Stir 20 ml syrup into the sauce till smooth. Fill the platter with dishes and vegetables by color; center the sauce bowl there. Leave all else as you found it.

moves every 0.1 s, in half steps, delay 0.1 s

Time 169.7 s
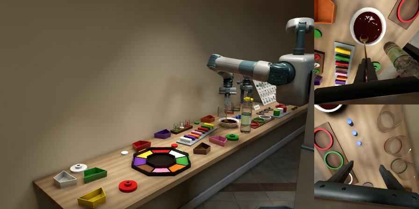C515 R696660852500600500477500597094e776601823 L638649767492594468597500477006e601551725

L592498549e578514561
L562500586
L510498607
L462498603
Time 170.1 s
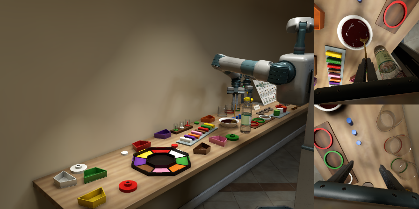C515 R696660852500600500477500597094e776601823 L652649776492594466597500478006e614554734

L414498562e513520510
L388500511e467504480
L396498451e426486451
L427496410e413476438
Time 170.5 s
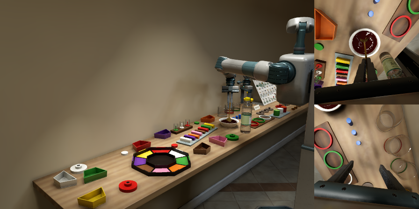C515 R696660852500600500477500597094e776601823 L639649786493594466598499478006e610555732

L479496388e423476440
L528496391e453476460
L575498424e491490492
L601498464e532498526
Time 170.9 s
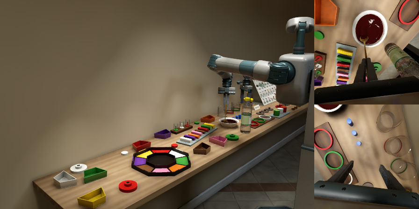C515 R696659852500600500477500597094e776600823 L635649769492594468597500477006e600550724

L603498520e563514550
L584498565e580522560
L540498597e582534559
L494498609e574534549
